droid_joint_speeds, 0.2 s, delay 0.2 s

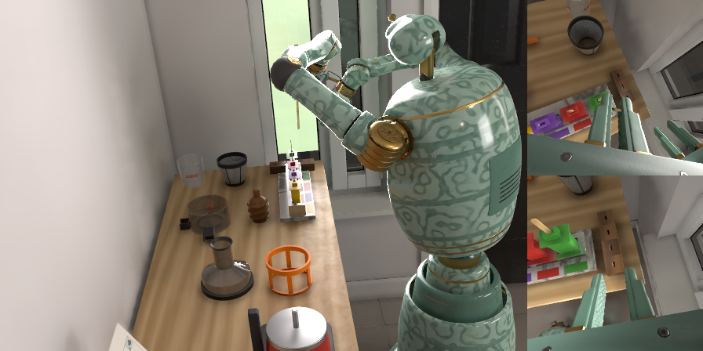R joints 107 46 -95 109 -120 61 9, 589 -116 176, 45 42 -79, 69 -72 1, 23. L joints 135 11 -101 92 -125 101 59, 578 18 321, 57 10 -82, 17 -99 0, 9. Torso joints 224. Base. Camera -739 1445 1040, 65 -61 -46, -72 -69 -10

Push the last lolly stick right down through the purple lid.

[0.00, 0.00, 0.00, 0.00, 0.00, 0.00, 0.00, 0.79, 0.11, 0.09, -0.10, 0.36, -0.02, 0.42, 0.61, 0.93, 0.000, 0.000, 0.000, 0.00]
